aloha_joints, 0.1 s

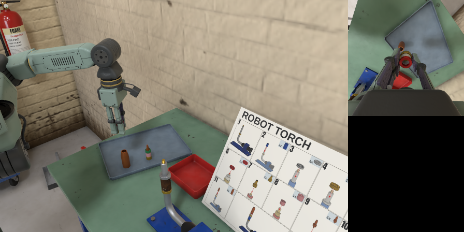R joints -61 100 72 128 71 97 0, 580 -32 157, 0 0 -100, 94 34 0, 28. Torso joints 616. Base. Camera -3 -650 673, 71 49 -51, 53 -84 -7
[-1.060, 1.737, 1.264, 2.238, 1.245, 1.699, -0.005, 0.23, 0.616, 0.000, 0.000, 0.000]

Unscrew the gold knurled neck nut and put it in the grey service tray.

[-1.129, 1.671, 1.322, 2.205, 1.340, 1.708, 0.229, 0.16, 0.616, 0.000, 0.000, 0.000]
